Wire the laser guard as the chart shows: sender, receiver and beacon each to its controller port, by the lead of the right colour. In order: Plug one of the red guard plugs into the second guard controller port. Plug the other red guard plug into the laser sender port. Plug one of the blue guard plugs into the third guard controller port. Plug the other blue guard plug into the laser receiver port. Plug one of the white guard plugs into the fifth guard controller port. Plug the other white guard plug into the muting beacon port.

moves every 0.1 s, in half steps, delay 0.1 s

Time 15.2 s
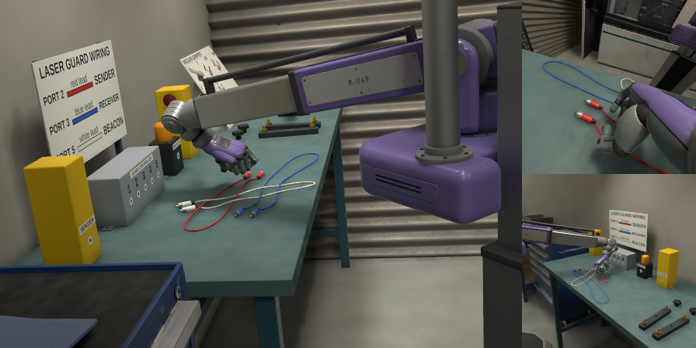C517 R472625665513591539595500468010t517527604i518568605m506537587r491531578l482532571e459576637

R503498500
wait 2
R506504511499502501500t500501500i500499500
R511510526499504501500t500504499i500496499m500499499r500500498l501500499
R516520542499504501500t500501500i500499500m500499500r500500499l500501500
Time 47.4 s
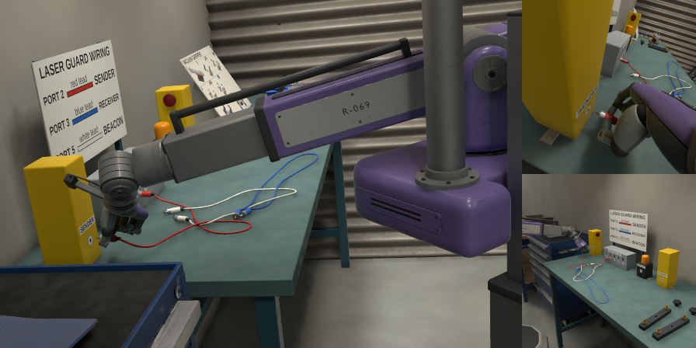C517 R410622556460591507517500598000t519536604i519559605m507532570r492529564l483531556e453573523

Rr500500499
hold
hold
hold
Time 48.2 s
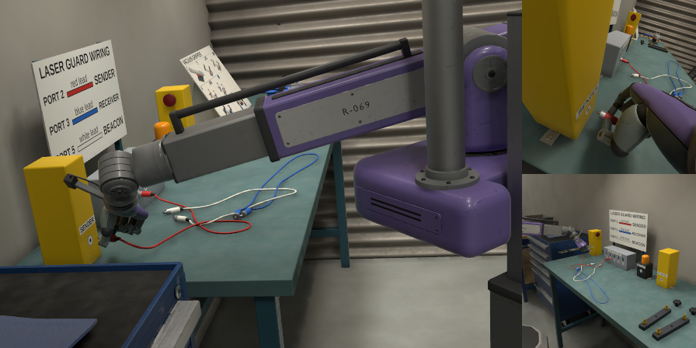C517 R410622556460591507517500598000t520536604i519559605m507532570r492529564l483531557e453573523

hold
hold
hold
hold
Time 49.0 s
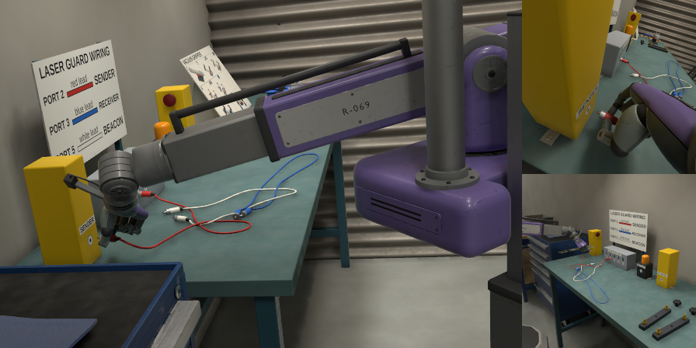C517 R410622556460591507518500598000t520536604i519559605m507532570r492529564l483531557e453573523

hold
hold
hold
hold
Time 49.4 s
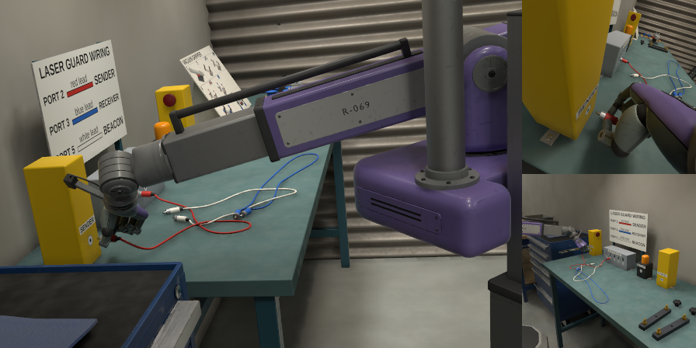C517 R410622556460591507518500598000t518535604i519559605m507532570r492529564l483531557e453573523

hold
hold
hold
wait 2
R497500500501498501500
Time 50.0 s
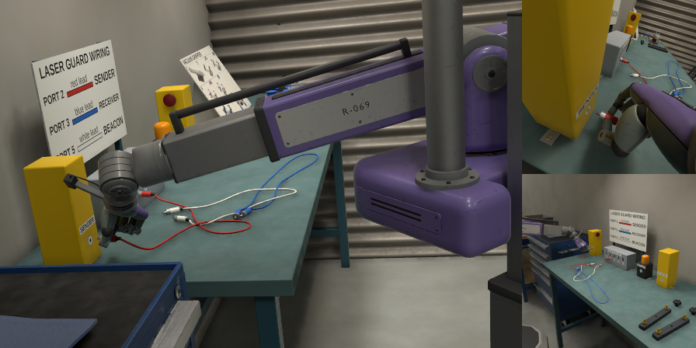C517 R410622556460591507518500598000t518535604i519559605m507532570r492529564l483531557e453573523

R492502500500496503500
R487502499500496503500
R487500502
R489500503
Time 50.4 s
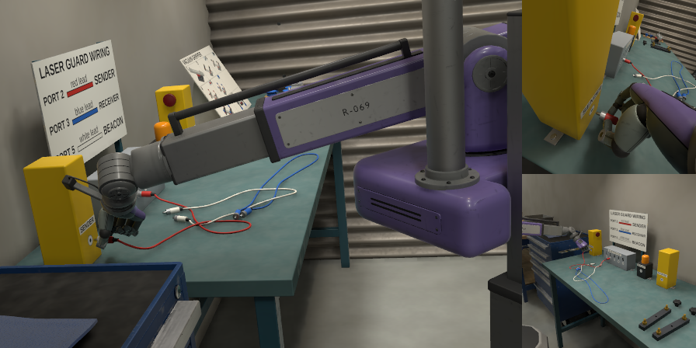C517 R408623556458591506516500599000t518535604i519559605m507532570r492529564l483531557e453573523

R490498502
R493498502
R493498502
R495498503
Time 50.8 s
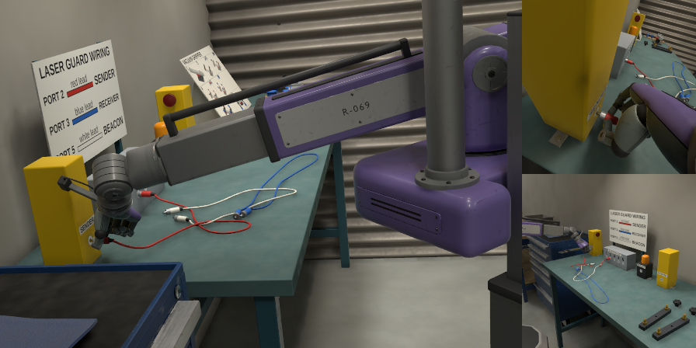C517 R406623556458591506515500599000t518535604i519559605m507532570r492529564l483531557e450574524

R494498500
Rt501505496i501493496
R497498500t501506496i501492496
Rt501507496i502491495
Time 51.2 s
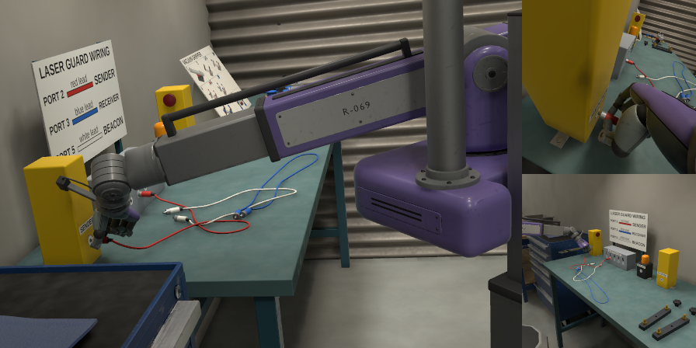C517 R405623556458591506516500599000t518536604i519559604m507532570r492529564l483531557e450574524

Rt501508495i502490494
Rt501509495i502489494m500500499
Ri502489493
hold
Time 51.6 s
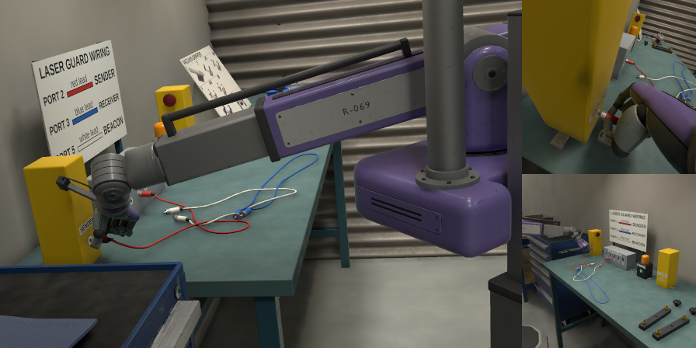C517 R405623556458591506516500599000t518536604i519559604m507532570r492529564l483531557e450574524

hold
hold
hold
hold
hold
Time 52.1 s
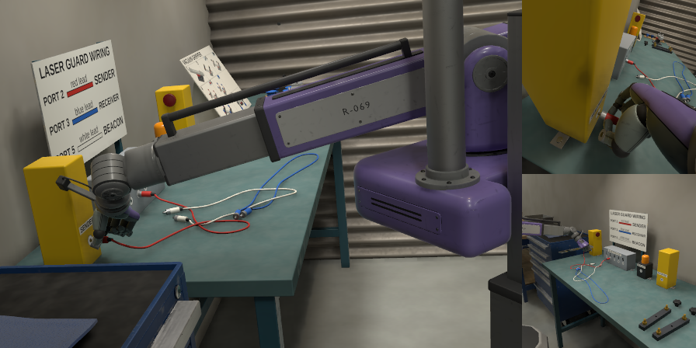C517 R405623556458591506516500599000t518536604i519559604m507532569r492529564l483531557e449574524

hold
hold
hold
hold
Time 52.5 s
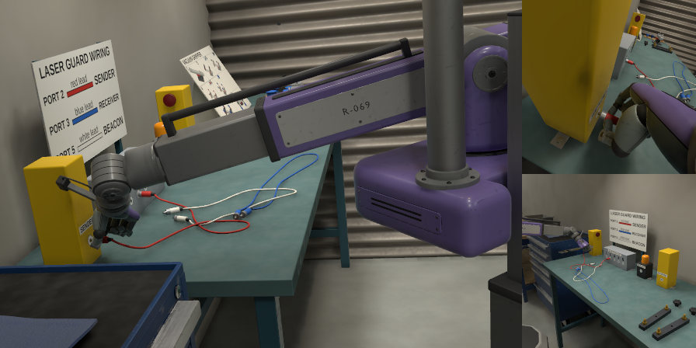C517 R405623556458591506516500599000t518536604i519559604m507532569r492529564l483531557e449574524

R497498500t502511493i503487493m500501501
R496500499t503517489i504482488
R493500499t503518488i504482487
R490500499t503519487i505481486
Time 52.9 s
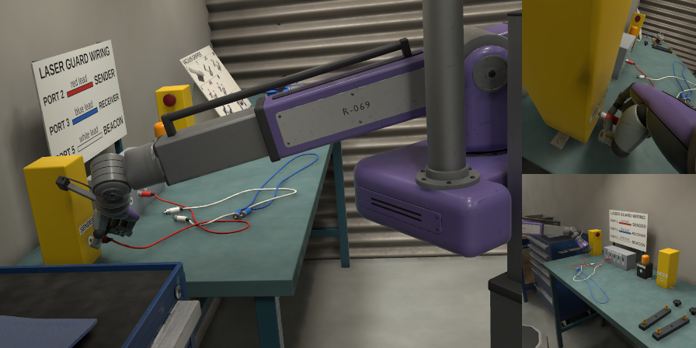C517 R405623556458591506516500599000t518536604i519558604m507533570r492529564l483531557e449574524

R487498502
R487498502
R486498501
R486500501i504482487m500500499
